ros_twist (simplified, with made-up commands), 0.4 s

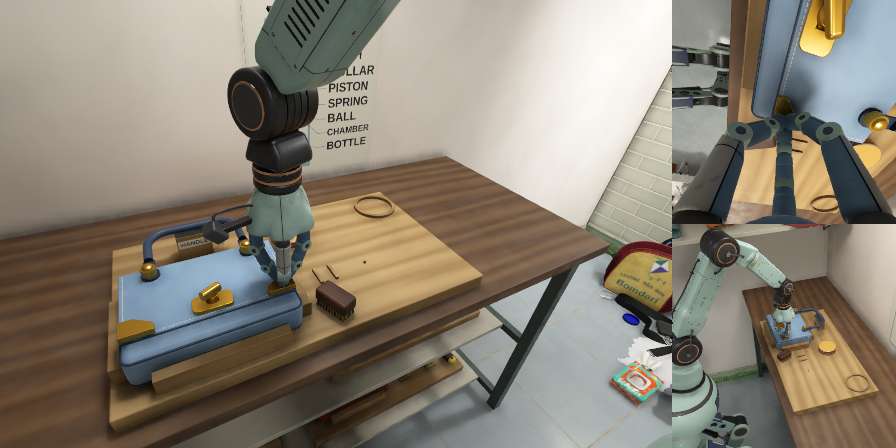R 386 161 110, 0 1 -100, 97 -25 0, 0, tips 0 -5 147, 6 4 147, -6 4 146. Base. Camera 12 278 462, 73 -40 -56, -45 -89 4

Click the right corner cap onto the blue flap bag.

twist: {linear: {x: 0.001, y: -0.001, z: -0.016}, angular: {x: 0.00, y: 0.00, z: 0.00}}
gripper: {position: 0.016}
thumb: {thumb_x: 0.000, thumb_y: -0.002, thumb_z: 0.001}
index: {index_x: 0.000, index_y: 0.000, index_z: 0.000}
middle: {middle_x: 0.000, middle_y: 0.000, middle_z: 0.000}
cmd_vel: {linear: {x: 0.000, y: 0.000}, angular: {z: 0.000}}
